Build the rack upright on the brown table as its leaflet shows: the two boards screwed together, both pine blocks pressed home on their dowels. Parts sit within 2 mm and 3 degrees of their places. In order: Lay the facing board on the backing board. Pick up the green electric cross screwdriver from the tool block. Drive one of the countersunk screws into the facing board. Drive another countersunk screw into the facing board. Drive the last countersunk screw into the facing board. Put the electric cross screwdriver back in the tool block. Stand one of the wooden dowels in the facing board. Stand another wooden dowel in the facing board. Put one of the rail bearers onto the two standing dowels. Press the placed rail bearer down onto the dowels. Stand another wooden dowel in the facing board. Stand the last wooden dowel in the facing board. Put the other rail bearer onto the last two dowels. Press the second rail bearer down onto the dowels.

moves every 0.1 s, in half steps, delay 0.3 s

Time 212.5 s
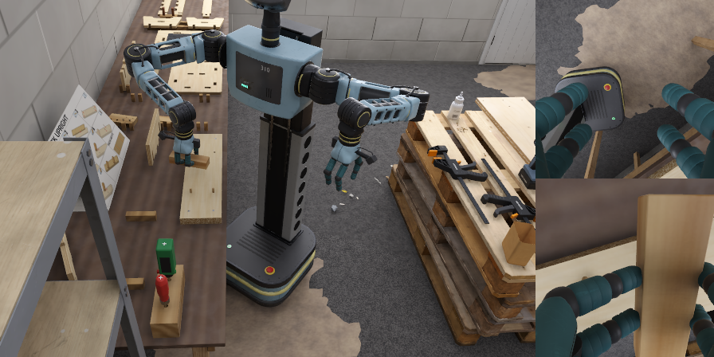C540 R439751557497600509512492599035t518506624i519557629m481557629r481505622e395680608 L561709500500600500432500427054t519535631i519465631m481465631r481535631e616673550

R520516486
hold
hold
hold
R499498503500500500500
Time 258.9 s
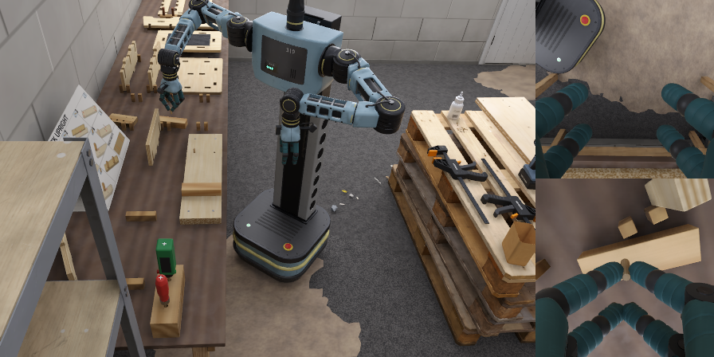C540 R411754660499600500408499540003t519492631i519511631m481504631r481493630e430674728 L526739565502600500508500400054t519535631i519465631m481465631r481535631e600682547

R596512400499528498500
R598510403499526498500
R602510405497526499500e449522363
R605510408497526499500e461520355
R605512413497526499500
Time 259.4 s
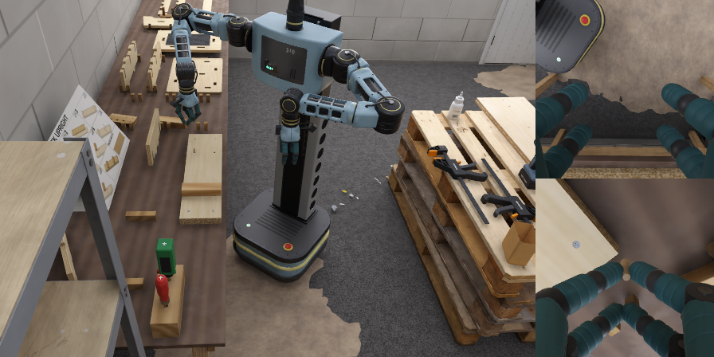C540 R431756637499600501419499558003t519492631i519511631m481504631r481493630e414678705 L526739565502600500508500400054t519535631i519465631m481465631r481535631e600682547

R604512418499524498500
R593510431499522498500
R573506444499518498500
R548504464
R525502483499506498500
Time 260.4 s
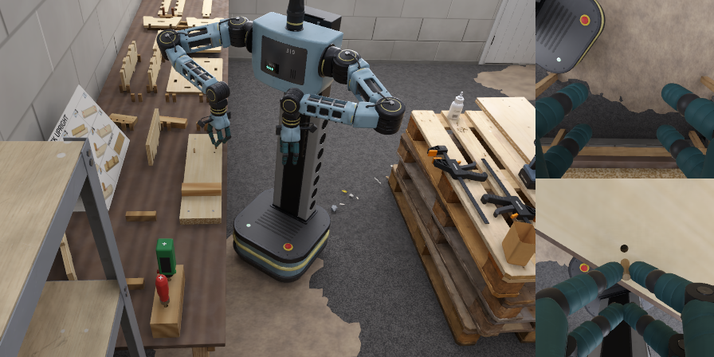C540 R461760611500600501436499577003t519492631i519511631m481504631r481492630e410685665 L526739565502600500508500400054t519535631i519465631m481465631r481535631e600682547

R495506496i501494497
R491510494i501494497r500504498
R493512497i501494497
R497510499i501494498
Ri502494498
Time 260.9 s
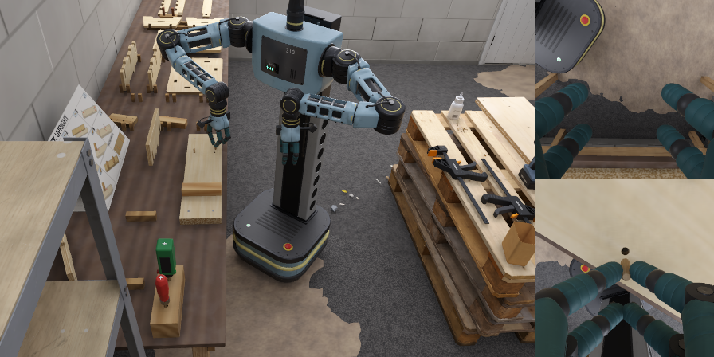C540 R460761611500600500436500577004t519491631i519511631m481505631r481492631e410686665 L526739565502600500508500400054t519535631i519465631m481465631r481535631e600682547

R501502502i502494498
Ri502494498
Ri502494498
Ri502494498
Ri502494498
R500502500i502494498
R500504500i502494498
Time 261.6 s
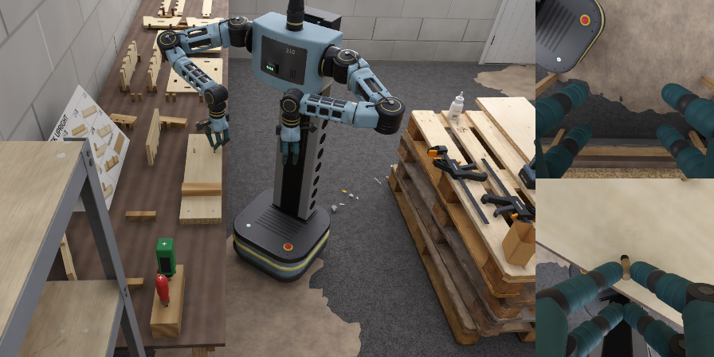C540 R459762610500600500436500577004t519491631i519511631m481505631r481492631e410686665 L526739565502600500508500400054t519535631i519465631m481465631r481535631e600682547

R500508500i502494498
R501510502i502494498
R501510502i502494498
R501508502i502494498
Ri502494498
Ri502493498m500495498r500505498
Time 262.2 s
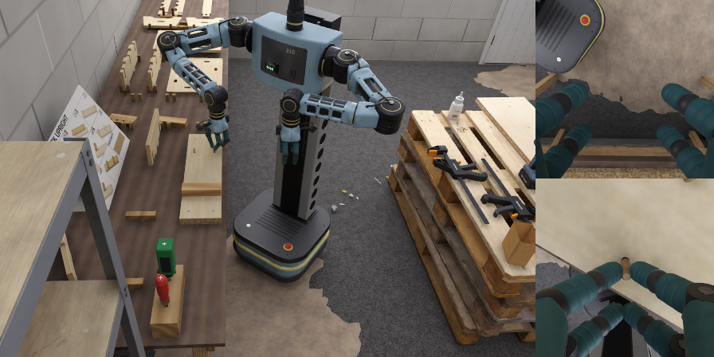C540 R459764610500600500436500577004t519491631i519511631m481505631r481492631e411687665 L526739565502600500508500400054t519535631i519465631m481465631r481535631e600682547

Rt500504498i502492496m500494497r500506497
Rt500505498i502491496m500493497r500507497
Rt500506498i502490496m500492496r500508497
Rt500503499i501495498m500496498r500504498
Rt500500501i500500501m500501500r500499500
Rt500498500i500503500m500502500r500497500
Rt500496500i500504500m500504500r500496500
Rt500490499i500510499m500512500r500491500
Ri500507499m500512500r500491500
Rt500494500i500504500
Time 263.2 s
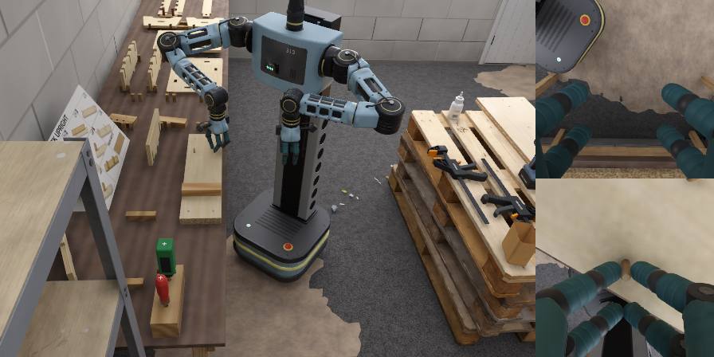C540 R459765610500600500436500577009t519488631i519514631m481508631r481489631e411687665 L526739565502600500508500400054t519535631i519465631m481465631r481535631e600682547

hold
R503490501
R503476498
R512470492
R520476484
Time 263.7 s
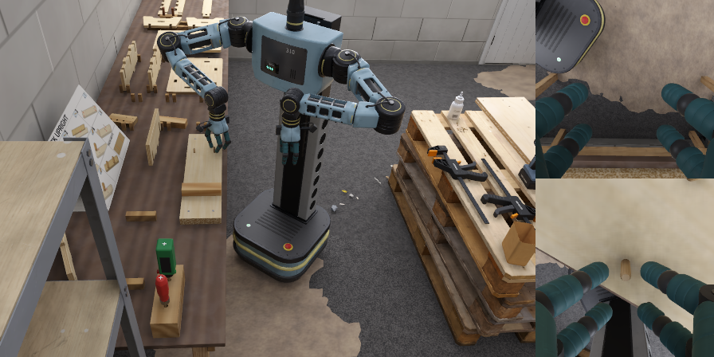C540 R459764610500600500436500577023t519481631i519519631m481518631r481481631e411687665 L526739565502600500508500400054t519535631i519465631m481465631r481535631e600682547

R522492482
R515506487
R508516494
R504520499
R501522502i500498500
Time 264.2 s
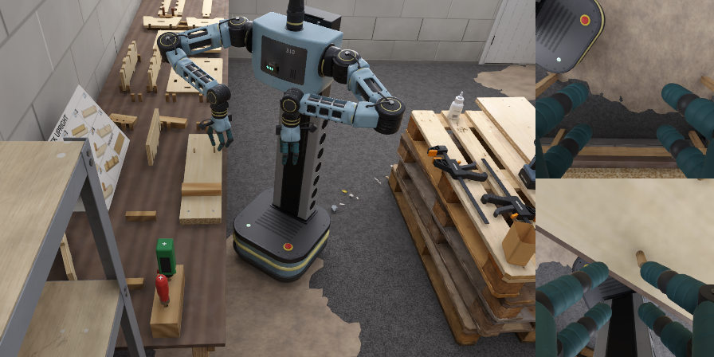C540 R462761607500600501436499577023t519481631i519520631m481519631r481481631e412687661 L526739565502600500508500400054t519535631i519465631m481465631r481535631e600682547

R501526502
R501524502
Ri500498501
R503518501
R503518501i500498502
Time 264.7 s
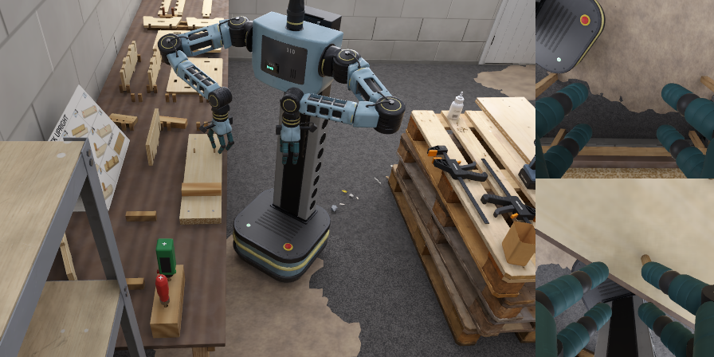C540 R462763607498600500436499577023t519481631i519520630m481519631r481481631e412688660 L527738565501600500508500400054t519535631i519465631m481465631r481535631e600682547

Ri500498503
hold
R503506501t500487500i500512503m500513500r500487500
R503484501t500483500i500520503m500517500r500483500
R491464511499504496500t500486500i500523502m500515500
R467452533498512497500i500520501e483466556
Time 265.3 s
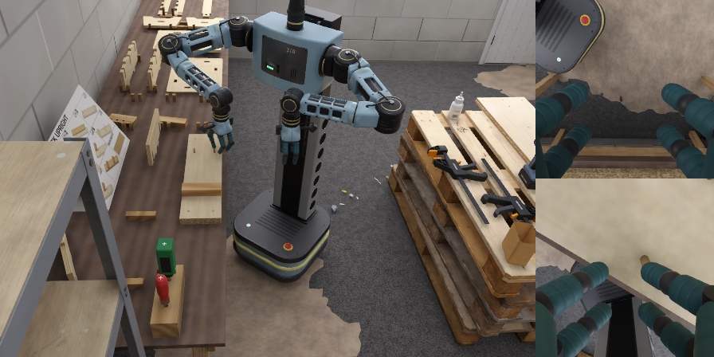C540 R462763607498600500437498577026t519478631i519520630m481521631r481479631e412688659 L527739565501600500508500400054t519535631i519465631m481465631r481535631e600682547

R442458557499522498500i500504499r500496500
R423478575499530498500i500497499
R410494584502536499500
R405502587502538499500
R406504589502538499500
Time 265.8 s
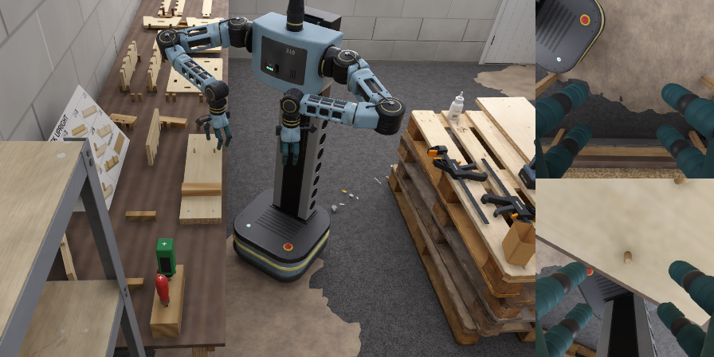C540 R456756612499600500443500582060t519464631i519540632m481535631r481465631e409683673 L527739565501600500508500400054t519535631i519465631m481465631r481535631e600682547

R408504592500540500500
R411502596501540502500
R414502598501538502500
R418502600501536502500
R423504604501536502500
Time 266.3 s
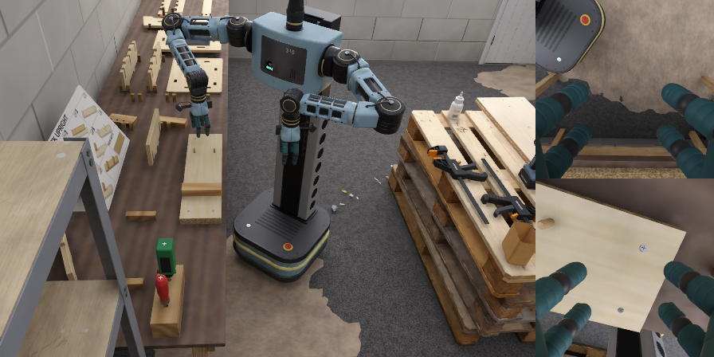C540 R436757631501600499469501595057t519464631i519537631m481535631r481464631e414678704 L526739565501600500508500400054t519535631i519465631m481465631r481535631e600682547

R428504603501536502500e565480587
R433502600503536501500e564484572
R444502587501530502500e558490560
R457502571501524502500
R471500546501516502500
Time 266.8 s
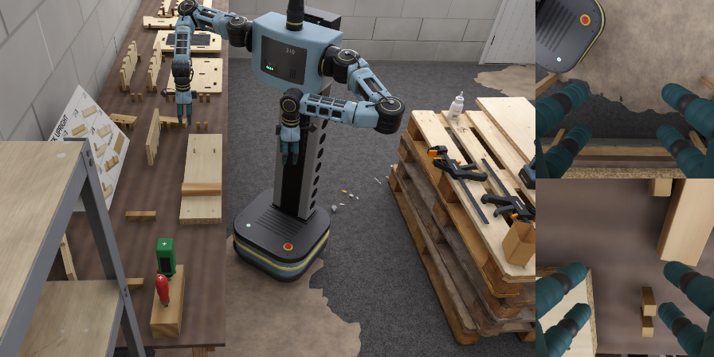C540 R419758653500600499496501600057t519464631i519537631m481535631r481464631e428673726 L526738565502600500508500400054t519535631i519465631m481465631r481535631e600682547

R485500525
hold
hold
hold
hold
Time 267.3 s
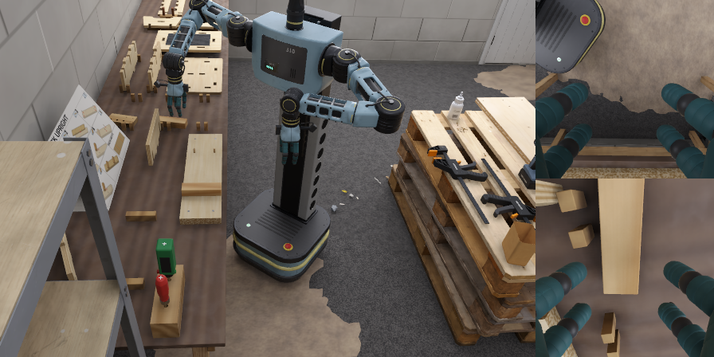C540 R411758665500600500510500599057t519464631i519537631m481535631r481464631e434672731 L526739565502600500508500400054t519535631i519465631m481465631r481535631e600682547

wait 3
R503498501
hold
hold
R511514495500502500500
R518530490
R519542489500502500500
R514544493500502500500
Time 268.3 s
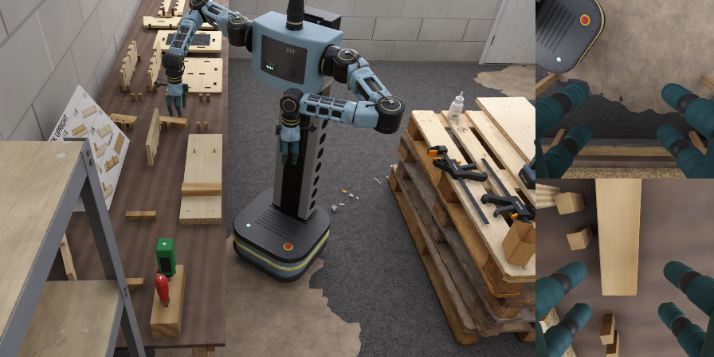C540 R411758665500600500510500599057t519464631i519537631m481535631r481464631e434672731 L526739565502600500508500400054t519535631i519465631m481465631r481535631e600682547

R509544496
R506544501
R503540501
R501536502
R503524501
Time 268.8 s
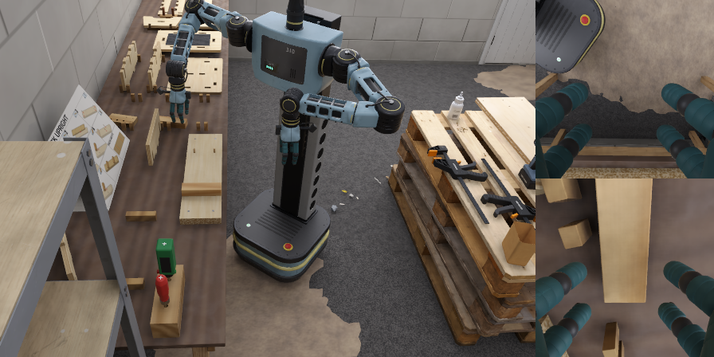C540 R414767663500600500512500599057t519464631i519537631m481536631r481464631e429673727 L526739565502600500508500400054t519535631i519465631m481465631r481535631e600682547

hold
hold
hold
Rt500505500i500495500m500495500r500505500
hold
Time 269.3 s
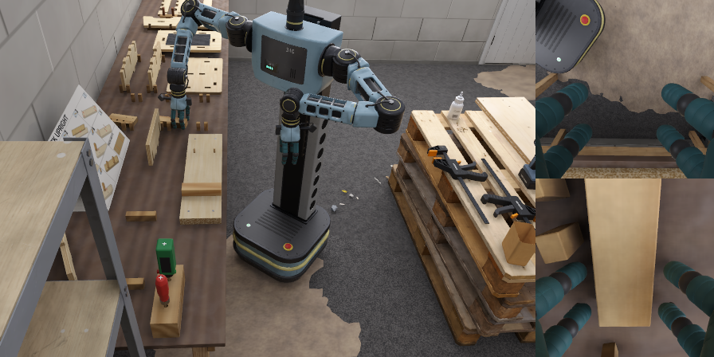C540 R414773663500600500512500599057t519464631i519537631m481536631r481464631e427674724 L526739565502600500508500400054t519535631i519465631m481465631r481535631e600682547

Rt500505500i500495500m500495500r500505500
Rt500505500i500495500m500495500r500505500
Rt500505500i500495500m500495500r500505500
Rt500505500i500495500m500495500r500505500
Rt500506500i500494500m500495500r500505500
Rt500501500i500494500m500499500r500505500
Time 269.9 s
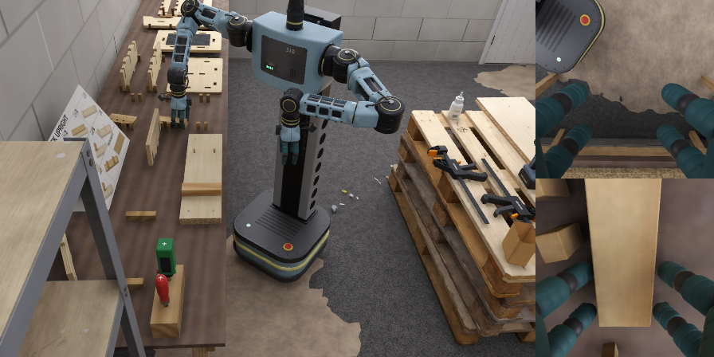C540 R414773663500600500512500599042t519472631i519530631m481529631r481471631e427673724 L526739565502600500508500400054t519535631i519465631m481465631r481535631e600682547

Rt500502500i500498500m500498500r500501500
Rt500513496i500481494m500481495r500517495
Rt500524491i500466485m500466486r500533486
Rt500530486i500457476m500457477r500542477
Rm500458476
hold
R503494501i500457476
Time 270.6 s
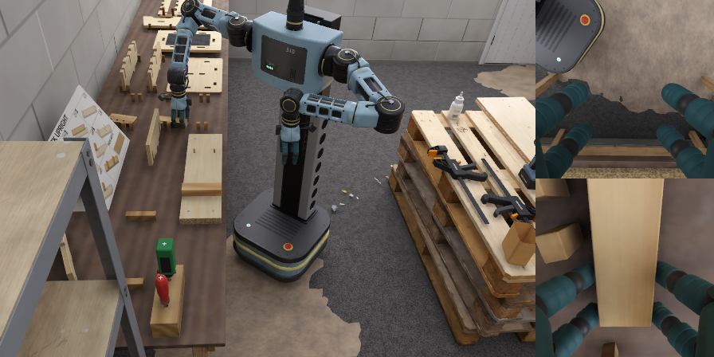C540 R414773663500600500512500599034t519476631i519526631m481525631r481475631e427673724 L526739565502600500508500400054t519535631i519465631m481465631r481535631e600682547

R503478501
R503458501
R501438502
R500426500e533496533
R496416501
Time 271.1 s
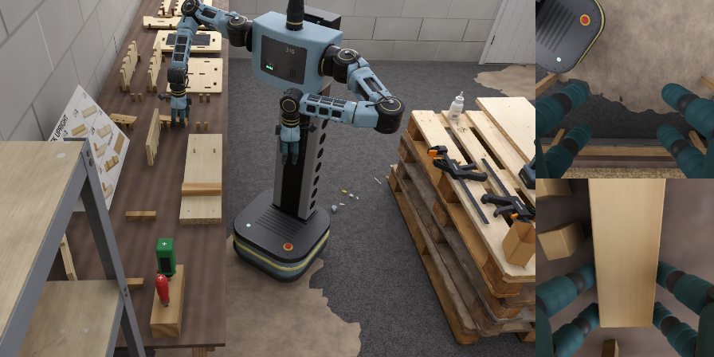C540 R414770663500600500512500599033t519477630i519526631m481525631r481476630e428673726 L526739565502600500508500400054t519535631i519465631m481465631r481535631e600682547

R493412500
R488404501
R486402500
R484414501
R488434501
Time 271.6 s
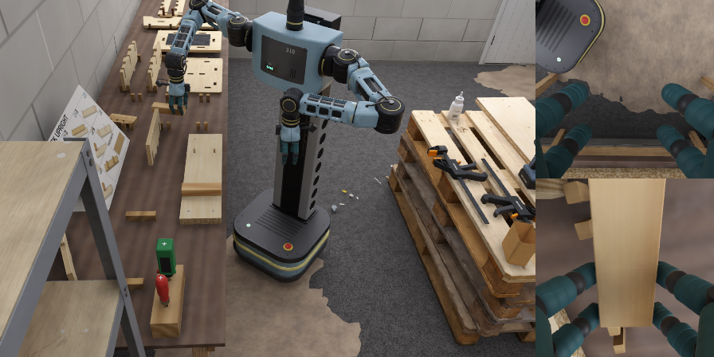C540 R413752663500600500512500599033t519477630i519526631m481525631r481476630e435672732 L526739565502600500508500400054t519535631i519465631m481465631r481535631e600682547

R493462500
R498482501
hold
hold
hold
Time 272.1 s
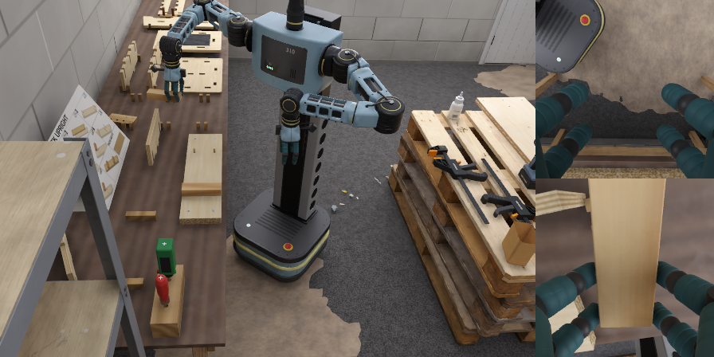C540 R410739663500600500512500599033t519477630i519526631m481525631r481476630e437671733 L526739565502600500508500400054t519535631i519465631m481465631r481535631e600682547

R510494479500498500500
R520492455500496500500
R534490423500494500500
R548490404500492500500
R560492393498490501500
R569498392498488501500
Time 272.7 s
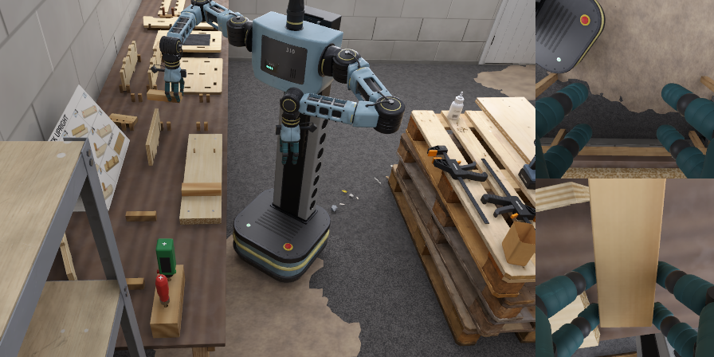C540 R412739657500600500510500599033t519477630i519526631m481525631r481476630e432672729 L526738565502600500508500400054t519535631i519465631m481465631r481535631e600682547

R575506395498488501500
R581516398500488500500
R580534408499488498500
R581554420499488498500e458524386
R575572436497488499500e472524396
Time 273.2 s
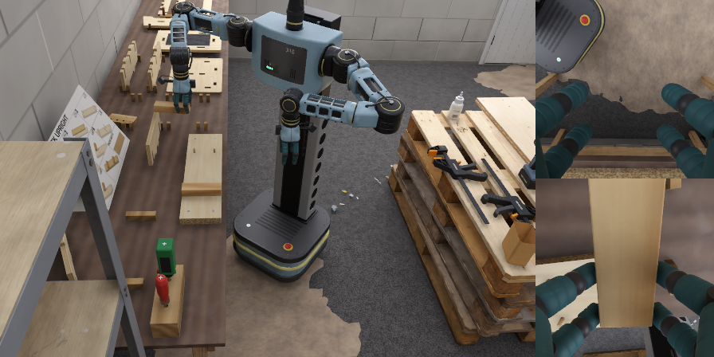C540 R426739633499600501502499600033t519477630i519526631m481525631r481476630e416675708 L526739565502600500508500400054t519535631i519465631m481465631r481535631e600682547

R568580451498488501500e481528406
R555572467498490501500t500527488r500540478
R541556479497492499500
R525534490
hold
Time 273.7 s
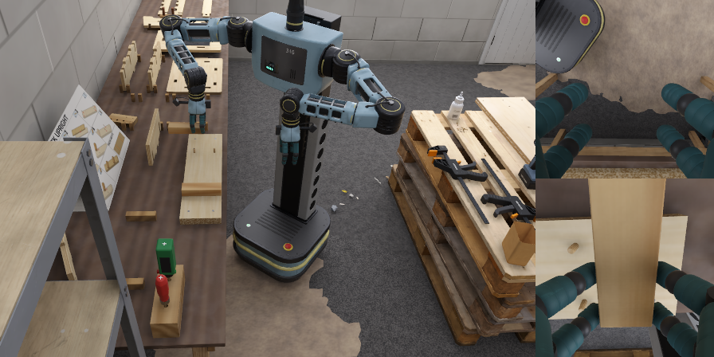C540 R443755619500600501492499600033t519477630i519526631m481525631r481476630e409681686 L526739565502600500508500400054t519535631i519465631m481465631r481535631e600682547

hold
hold
hold
hold
hold
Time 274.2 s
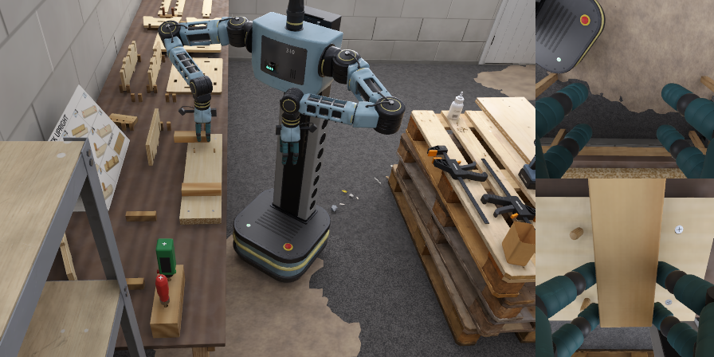C540 R445758618500600500491500600033t519477630i519526631m481525631r481476630e409683683 L526739565502600500508500400054t519535631i519465631m481465631r481535631e600682547

R498498501
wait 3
R518500490 L487506516499500503500t500499500i500502500m500502500r500498500
R533500477 L468514532i500501500m500501500r500499500
R549500466 L443526554500500507500
R553500461 L423534568500500510500
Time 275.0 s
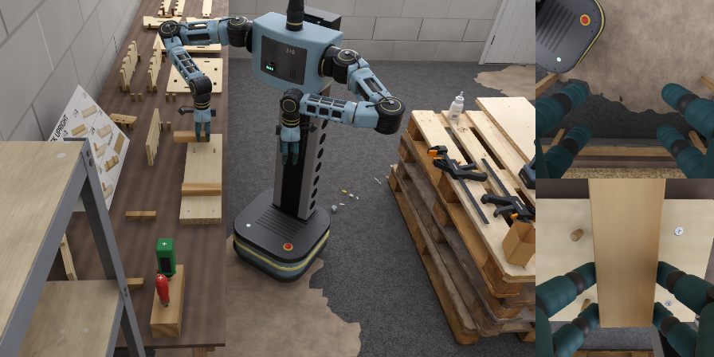C540 R444758618500600500491500600033t519477630i519526631m481525631r481476630e409683682 L526739565501600500508500400054t519535631i519465631m481465631r481535631e599683547

R554500463 L411540579499500513500
R548502467 L406542586499500513500
R536506478 L406544589499500513500e380542505
R521510488500500500500 L406542589499500513500
R508514497 L408542585499502513500
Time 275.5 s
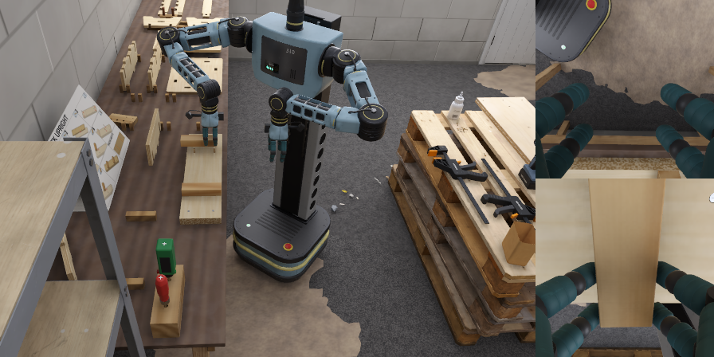C540 R454758610500600500491500600033t519477630i519526631m481525631r481476630e410687669 L512745577496600499508500400052t519534631i519466631m481466631r481534631e580691544

R503516501 L414538579499500513500
R501518502i500457475m500457475 L431530565500500510500
R501518502 L451522548501500509500
L473512528
hold
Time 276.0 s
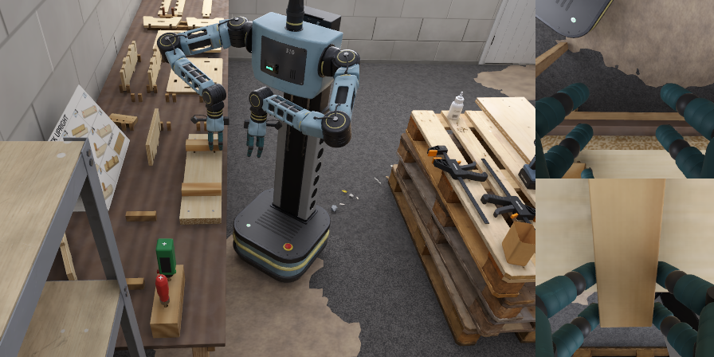C540 R458761608500600500491500600033t519477630i519526631m481525631r481476630e411689665 L492755595489599499508500400052t519534631i519466631m481466631r481534631e556699549

R500504500
R500502500
R500500500 L502500499498500501500
hold
hold
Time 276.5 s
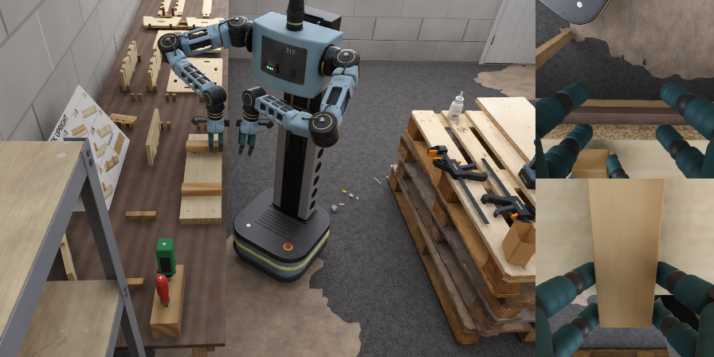C540 R458762608500600500491500600033t519476630i519525631m481525631r481476630e411689665 L487757600486599499508500400052t519534631i519466631m481466631r481534631e553701551

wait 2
Rt500521493i500466485m500466484r500532486
Rt500507498i500488497m500488497r500512497
Rt500499500i500501500m500501500r500499500
Rt500497500i500503500m500503500r500497500
Rt500495500i500504500m500504500r500495500
Rt500491500i500507500m500507500r500492500
R501500502t500493500
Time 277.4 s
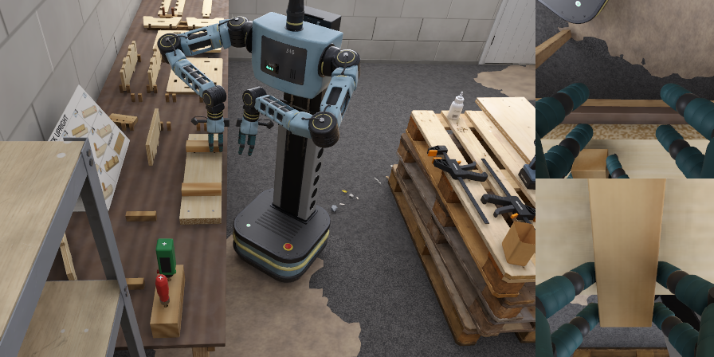C540 R458762608500600500491500600038t519474630i519528631m481528631r481474631e411689665 L487757600486599499508500400052t519534631i519466631m481466631r481534631e553701551

Ri500504500m500504500
R498500501i500501500r500498500 L499498503
R481498501501500497500 L485502513
R460496498500502493500 L468506524
R442496496499502488500t500500501 L453510535
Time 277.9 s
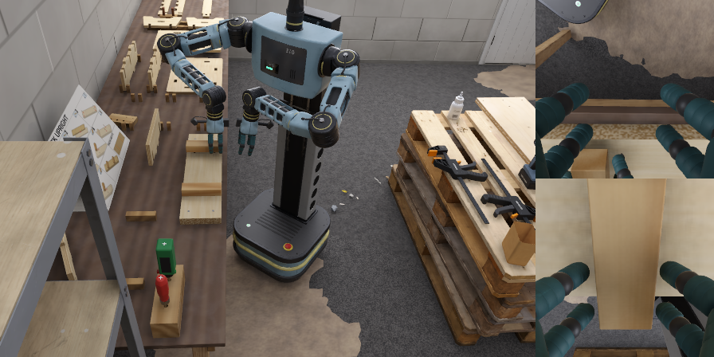C540 R457762608500600500491500600052t519466630i519534631m481534631r481466631e411689665 L487757600486599499508500400052t519534631i519466631m481466631r481534631e553701551

R430496497501502487500 L445512540
R427496497501502487500 L441510538
R427494497501502487500 L442510533
R434496497499502488500 L445508519
R444496497500500490500e497486517 L444506507
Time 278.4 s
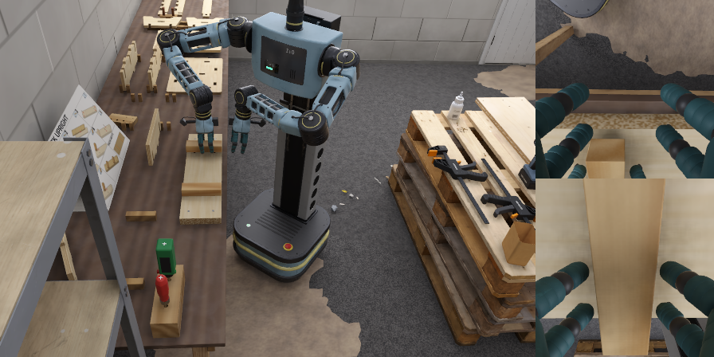C540 R445762607508600501492500600052t519466631i519534631m481534631r481466631e410687673 L477759606486599498508499400052t519534631i519466631m481466631r481534631e542703557

R466498499 L443506498
R484498499501500497500 L443504495
R497498499 L448504495
L454502497
L470502499
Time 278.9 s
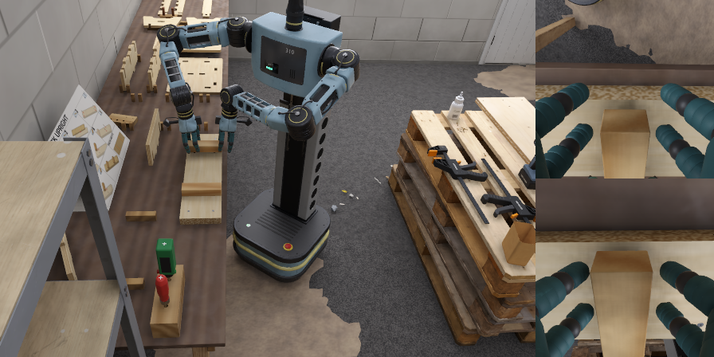C540 R435761606515599501493500600052t519466631i519534631m481534631r481466631e409685677 L464761608486599499508500400052t519534631i519466631m481466631r481534631e533703564

hold
L499500498501500502500
L503498501
hold
hold
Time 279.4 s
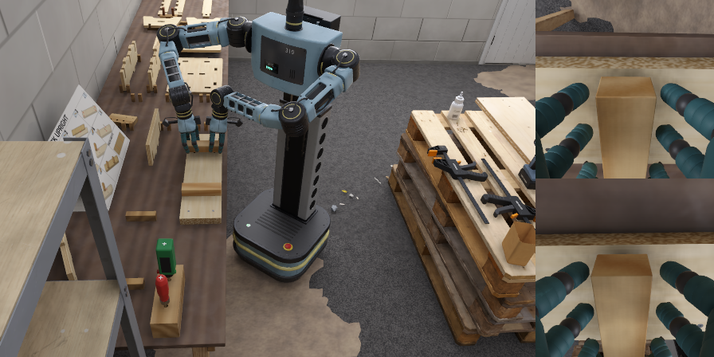C540 R435761606515599501493500600052t519466631i519534631m481534631r481466631e409684677 L457761608486599499508500400052t519534631i519466631m481466631r481534631e529702567

hold
R503498501
R504498499 L504498499
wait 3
Rt500505500i500495500m500495500r500505500 Lt500495500i500505500m500505500r500495500
hold
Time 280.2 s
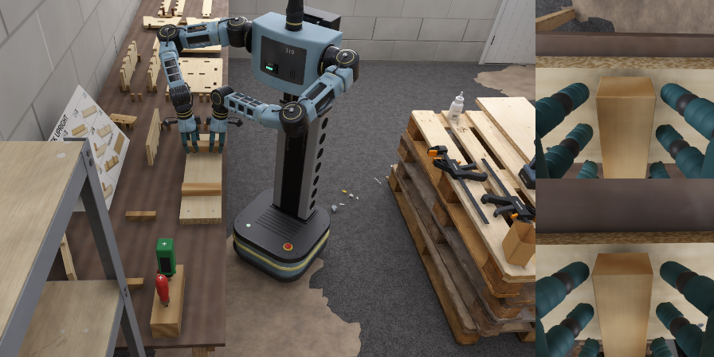C540 R435761606515599501493500600052t519466631i519534631m481534631r481466631e409685677 L457761608486599499508500400052t519534631i519466631m481466631r481534631e530702567

Rt500505500i500495500m500495500 Lt500495500m500505500r500495500
Rt500506500i500495500m500495500r500505500 Lt500495500i500505500m500505500r500495500
Rt500506500i500495500m500495500r500505500 Lt500495500i500505500m500505500r500495500
Rt500501500i500495500m500495500 Lt500494500m500506500r500495500
Ri500495500m500498500r500499500 Lt500499500i500505500m500502500r500499500
Rt500508498i500491498m500491498r500509498 Lt500493498i500509498m500510497r500491498
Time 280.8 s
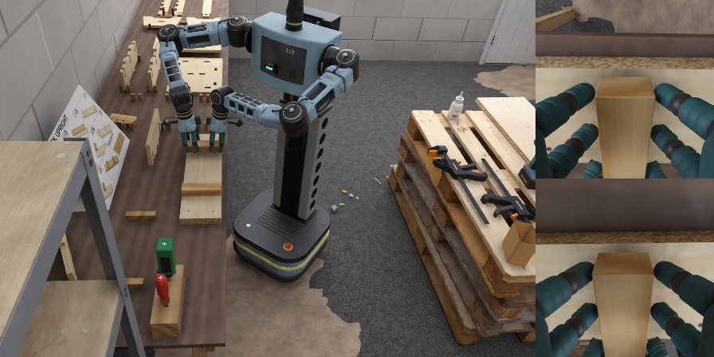C540 R435761606515599501493500600039t519473632i519528631m481528631r481472631e409685677 L457761608486599499508500400040t519528631i519471631m481472631r481528631e530702567

Rt500520493i500475491m500474491r500526491 Lt500482494i500526491m500527490r500474491
Rt500530487i500461480m500461480r500541480 Lt500472487i500539480m500540479r500460480
Rt500531486i500458477m500458477r500542478 Lt500470486i500542477m500543476r500458477
R502504503 L501504502
R504510502 L501510502t500472488r500460478
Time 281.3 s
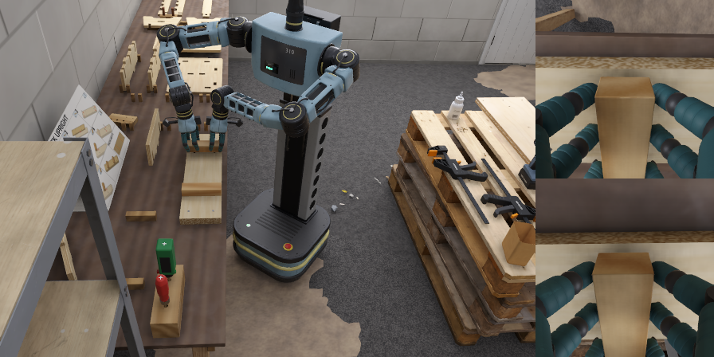C540 R435761606515599501493500600034t519475631i519525631m481525631r481475631e409685677 L457761608486599499508500400034t519525631i519475631m481475631r481525631e530702567

R504516502 L501516502
R504520502t500529487i500458476 L501520502
R504522502 L501524502
R505526504 L501526502
R505528504 L501530502
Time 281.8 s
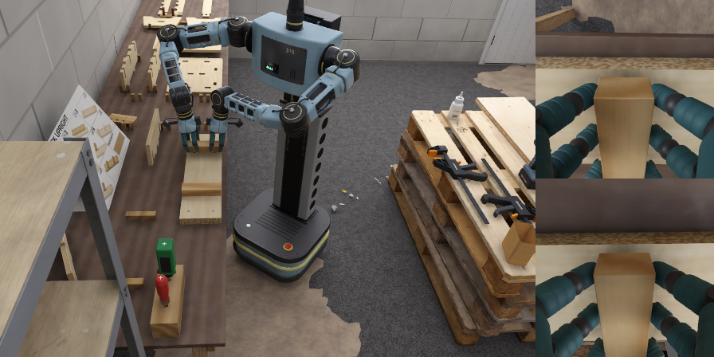C540 R435762606515599501493500600033t519475630i519525631m481525631r481476630e409685676 L457762608485599499507500400033t519524630i519475630m481475631r481524631e530703567

R505530504 L500532500
R505528504
hold
hold
R505526504 L500526500
